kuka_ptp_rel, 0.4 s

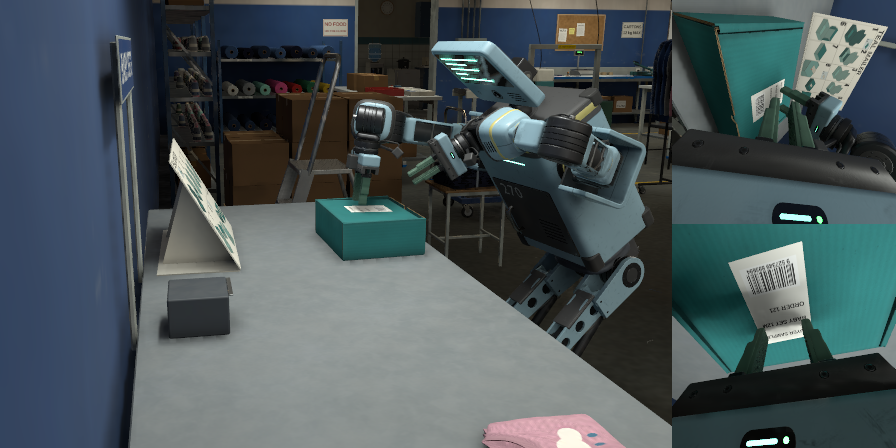R joints 133 10 -85 68 89 -96 -114, 615 -35 122, 13 -2 -99, 13 99 0, 45. L joints 144 37 -93 135 50 -77 -3, 506 64 190, 80 -27 -53, 50 -18 85, 13. Torso joints 306. Base. Camera 1395 1655 515, -38 -89 -24, -92 39 0

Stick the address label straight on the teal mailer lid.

R: PTP_REL {A1 -0.38, A2 1.52, A3 0.21, A4 5.15, A5 0.12, A6 -0.12, A7 3.63}
L: PTP_REL {A1 3.53, A2 14.52, A3 2.27, A4 -5.52, A5 23.01, A6 10.27, A7 -28.81}
